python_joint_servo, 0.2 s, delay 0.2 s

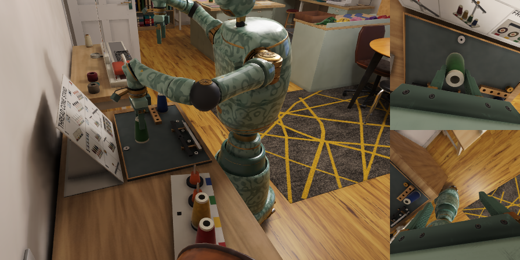R joints 164 76 -126 117 -118 138 -172, 360 -385 295, 0 0 -100, -34 -94 0, 110. L joints 98 33 -87 89 125 -112 101, 543 165 119, 1 0 -100, 14 -99 0, 40. Torso joints 286. Base. Camera 581 1083 666, -23 -81 -54, -96 26 1
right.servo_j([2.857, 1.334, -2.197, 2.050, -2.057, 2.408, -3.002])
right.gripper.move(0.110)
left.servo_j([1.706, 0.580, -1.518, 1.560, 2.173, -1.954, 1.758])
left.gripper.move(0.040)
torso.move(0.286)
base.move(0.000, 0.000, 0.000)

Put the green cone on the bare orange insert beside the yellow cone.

right.servo_j([2.857, 1.334, -2.197, 2.051, -2.058, 2.408, -3.001])
left.servo_j([1.780, 0.849, -1.515, 1.738, 2.287, -2.027, 1.711])
left.gripper.move(0.001)
